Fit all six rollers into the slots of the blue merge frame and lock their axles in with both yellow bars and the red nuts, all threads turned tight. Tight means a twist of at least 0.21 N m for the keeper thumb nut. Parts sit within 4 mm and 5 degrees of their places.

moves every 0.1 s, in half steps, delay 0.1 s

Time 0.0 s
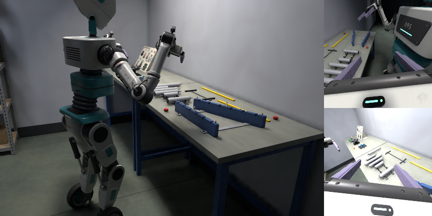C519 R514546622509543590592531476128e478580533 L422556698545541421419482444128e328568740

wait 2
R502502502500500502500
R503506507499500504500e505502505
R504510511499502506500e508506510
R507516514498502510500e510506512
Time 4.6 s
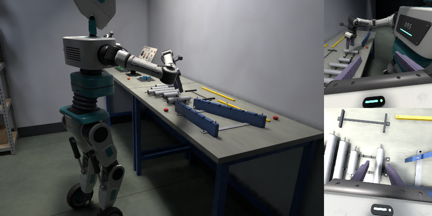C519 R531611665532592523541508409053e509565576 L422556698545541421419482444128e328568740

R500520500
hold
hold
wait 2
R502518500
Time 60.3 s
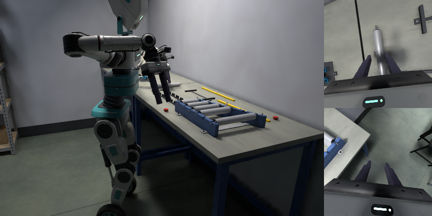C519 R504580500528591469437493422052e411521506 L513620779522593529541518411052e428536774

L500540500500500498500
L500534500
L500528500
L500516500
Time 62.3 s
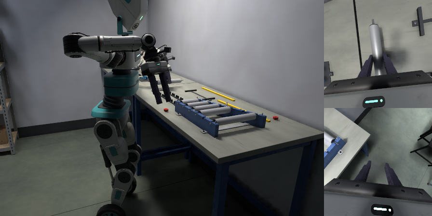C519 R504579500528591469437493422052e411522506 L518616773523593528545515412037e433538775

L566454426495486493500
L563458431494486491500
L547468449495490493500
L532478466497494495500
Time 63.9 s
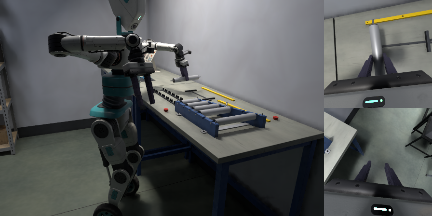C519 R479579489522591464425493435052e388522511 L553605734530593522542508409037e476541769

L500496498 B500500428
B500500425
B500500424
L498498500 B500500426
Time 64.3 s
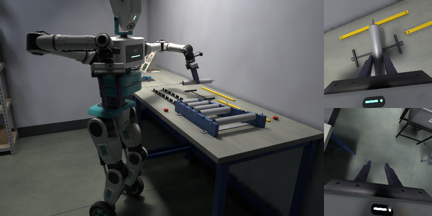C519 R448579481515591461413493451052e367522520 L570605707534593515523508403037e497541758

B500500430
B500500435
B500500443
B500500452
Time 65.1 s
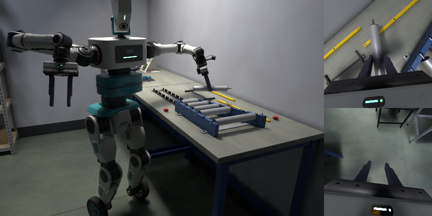C519 R398580482502591458402493480052e330522546 L584605659537593504492508401037e533541727

hold
hold
hold
hold
L500492482498498500500
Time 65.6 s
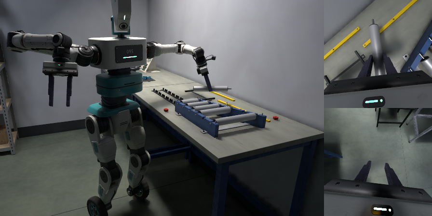C519 R398579482502591458402493480052e330522546 L584605660537593504492508401037e533541728

L500484461496494499500
L501474437494490499500
L501470416492488498500
L504468403490486498500
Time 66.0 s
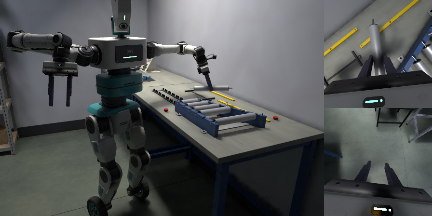C519 R398579483502591458402493480052e330522546 L584602652537593503496505400037e538542722

L503470398488486498500
L503476396488486498500
L503482396488484498500
L502486394488484498500
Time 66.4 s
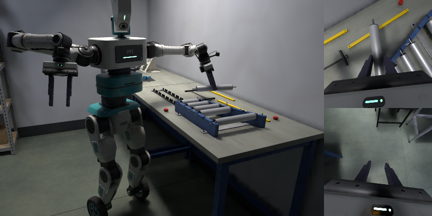C519 R398579483502591458402493480052e330522546 L585596630538593500507497400037e549544704

L502490394488486498500e523496409
Re500500500 L501498396488486498500
L503502396488486498500
L503510396488484500500
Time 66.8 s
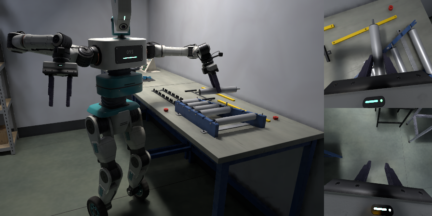C519 R398579482502591458402493480052e330522546 L586595604539592497521488403037e554544677

L503518396488484500500
L503522396488486498500
L502528400488488498500
L501532406490488498500
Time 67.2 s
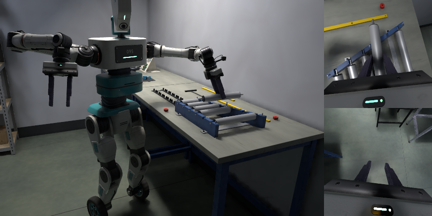C519 R398579482502591458402493480052e330522546 L586600581539592494532481407037e553547657

L501532416490488498500
L501524437492490498500
L502516460494494499500
L502506482
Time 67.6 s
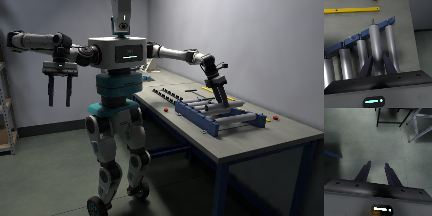C519 R398580482502591458402493480052e330522546 L587606565540591493540475412037e548550643

L501500496
hold
hold
hold
L500512498
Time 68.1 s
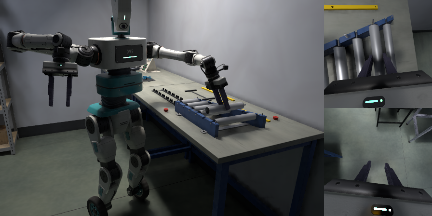C519 R398580482502591458402493480052e330522546 L587607563540591492540474412037e548550643

L500526498
L500532500
L500530500498500500500
L500528500
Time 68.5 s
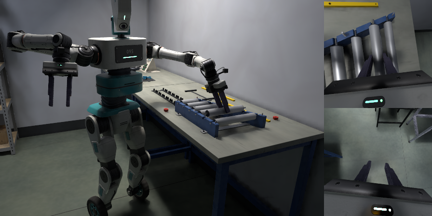C519 R398579482502591458402493480052e330522546 L587613563540591492540474412037e547553643

L500524500
L498512500
L498502500
hold
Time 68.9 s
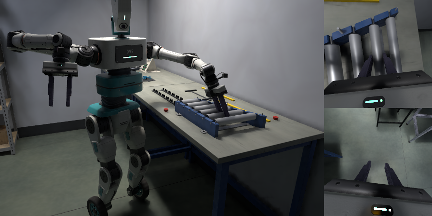C519 R398579482502591458402493480052e330522546 L587618563540591491540474412037e547555643

hold
L500498500500500500515
hold
L500498500
hold
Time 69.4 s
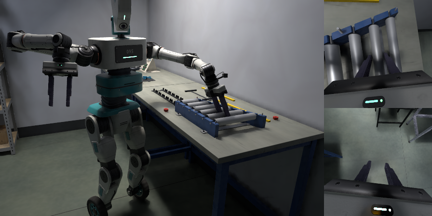C519 R398579483502591458402493480052e330522546 L587617563540591491540474412052e547555643

hold
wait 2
L500482502
L502460502500502500484
L508446510502508500500
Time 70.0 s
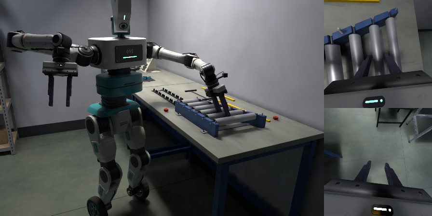C519 R398580482502591458402493480052e330522546 L587615563540591491540474412052e548553644

L514446523504516501500
L524456540506524501500
L533468550506532501500
L536474554506536499500
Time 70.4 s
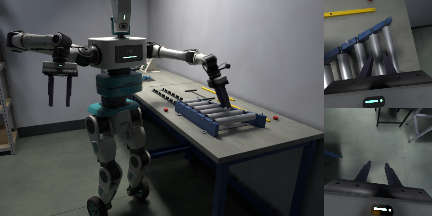C519 R398580482502591458402493480052e330522546 L590605568539591489530476408036e550549649

L535476556508536500500
L535480556508536500500
L537482557506536499500
L537488557506536499500
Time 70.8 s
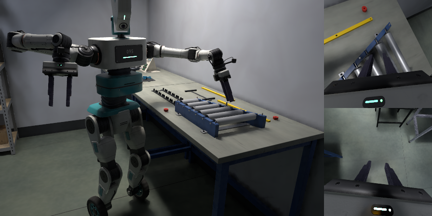C519 R398580482502591458402493480052e330522546 L599599582535592483500482402036e554546667

L537492557507536497500
L537496557505536497500
L535498556505538497500
L535502556505538497500
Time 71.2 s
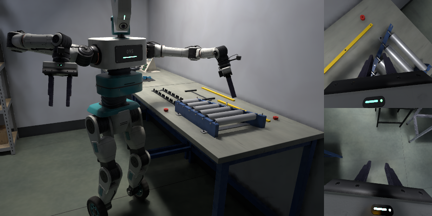C519 R398580482502591458402493480052e330522546 L606598593532592478476486404036e554546676

L537506557505536497500
L537512559505536495500
L537518559505536495500
L537526557503536495500
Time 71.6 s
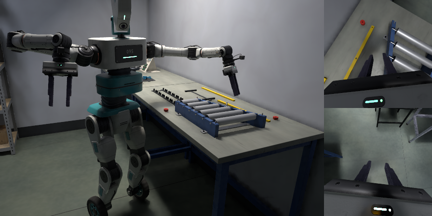C519 R398579482502591458402493480052e330522546 L615599607527592473447491416036e553547687

L535532556503538495500
L535540556504538493500
L537546557504536493500
L535550556502534492500
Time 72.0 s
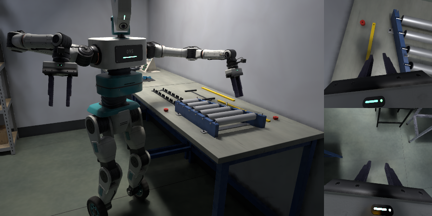C519 R398579483502591458402493480052e330522546 L623607620523592468425495434036e552550692

L532548552502532492500
L524538540501526494500
L516526524501518496500
L508512512
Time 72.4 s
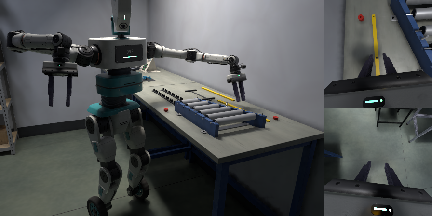C519 R398579483502591458402493480052e330522546 L629616629519591464413499450036e552552693

hold
hold
hold
hold
L502516502502500500500
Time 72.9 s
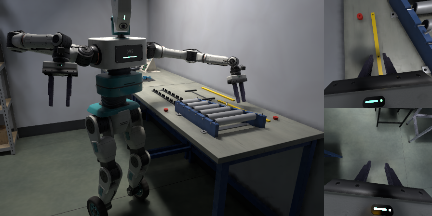C519 R398579482502591458402493480052e330522546 L629617631519591464412500453036e551553693

L501532504
L500542502
L498542500
L500538500
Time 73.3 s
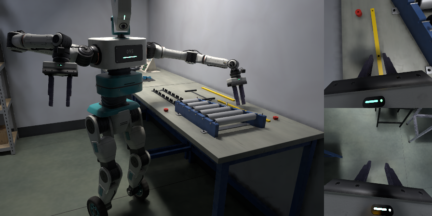C519 R398579482502591458402493480052e330522546 L630623631519592464412500453036e551555691

L500532500
L500518500
hold
L500500500
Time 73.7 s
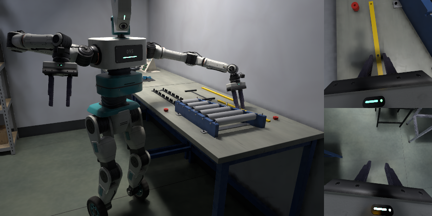C519 R398579482502591458402493480052e330522546 L630630631519592464412500453036e551557690

L500500500500500500472
hold
hold
hold
hold
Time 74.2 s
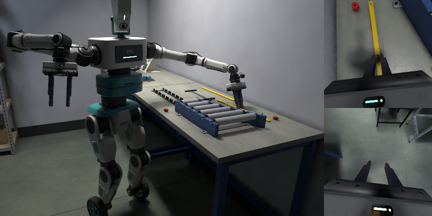C519 R398579482502591458402493480052e330522546 L630630631519592464412500453017e551557690

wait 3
L498482500
L496464497
L485450485500496500500
L470446469500492500500
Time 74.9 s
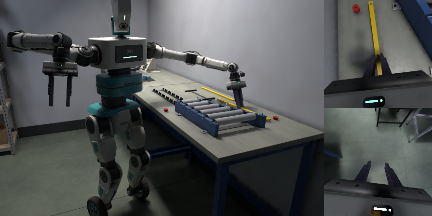C519 R398579482502591458402493480052e330522546 L629626631519592465412500453017e551556691

L452448453500488500500
L440450443500484500500
L438450436500482502500
L438450436498484502500
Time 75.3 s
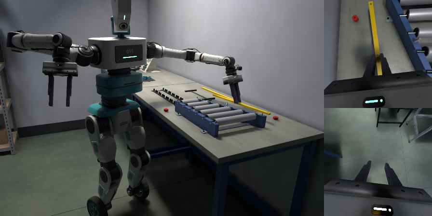C519 R398579483502591458402493480052e330522546 L620615621523592467416501445017e551552696

L436452436498484502500e507482485
L435454438500484502500
L439454440500484500500
L446460446500484500500
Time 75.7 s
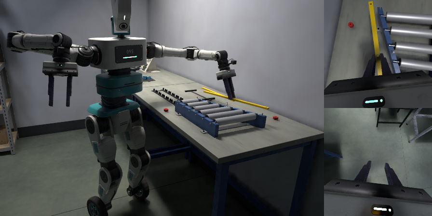C519 R398579483502591458402493480052e330522546 L604603606527592470425500434017e552548692

L458478459500488502500
L471498472498494502500
L486518487
L496526497
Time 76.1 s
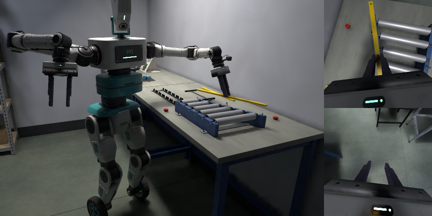C519 R398580482502591458402493480052e330522546 L596600598529591472431500428017e553548688

L498518500500500500500
L500506500
hold
hold
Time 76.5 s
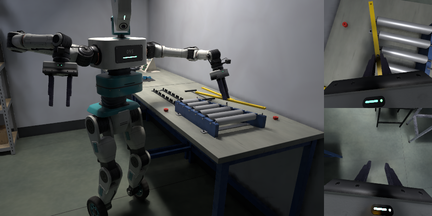C519 R398579482502591458402493480052e330522546 L596603598529591472431500428017e553549688

hold
L500502500500498500500
L502506502
L502512502
L500516502
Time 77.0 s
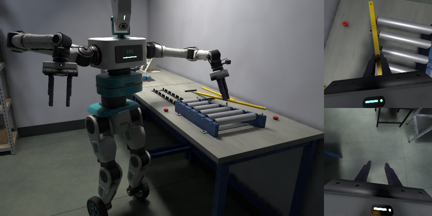C519 R398579482502591458402493480052e330522546 L596605598529591472431500427017e553549688

L500518500
L500518500
L500518500
L500516500
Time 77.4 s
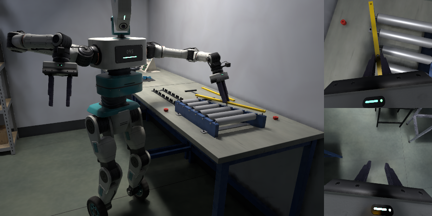C519 R398579482502591458402493480052e330522546 L596609598529591472431500427017e553551688

L500510500
hold
hold
hold
L500504500
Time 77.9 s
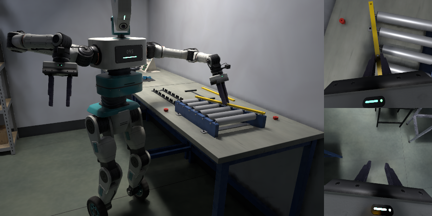C519 R398579482502591458402493480052e330522546 L596610598529591472431500427017e553551688

L500508500
L500510500
L500510500500500500511
hold
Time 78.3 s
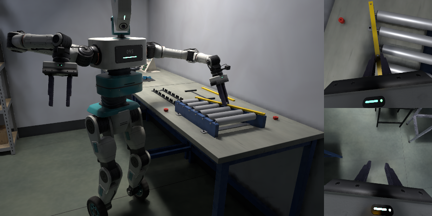C519 R398579482502591458402493480052e330522546 L596612598529591472431500427017e553552688

hold
hold
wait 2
L500482502
L501464506500500500507
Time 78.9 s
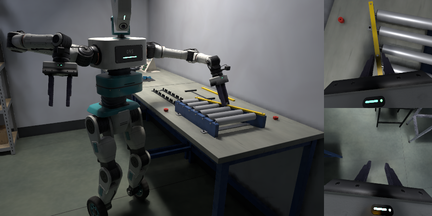C519 R398579482502591458402493480052e330522546 L596612598529591472431500427028e553552688

L501460523502502500500
L503468544502504500500
L510476571502506500500
L512484592502508500500
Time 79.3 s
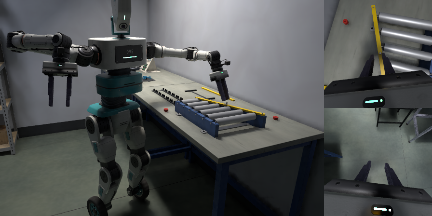C519 R398580482502591458402493480052e330522546 L597605603529592473430501428036e552549692

L511488602502508500500
L511490602502508500500
L511490602502510500500
L511492604504510501500
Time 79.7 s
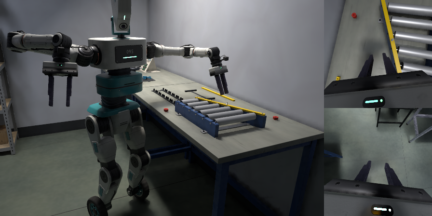C519 R398579482502591458402493480052e330522546 L599601627528592472426502433035e543545714

L513494605504508501500
L513496603502508500500
L511498602502508498500
L511498602504508499500
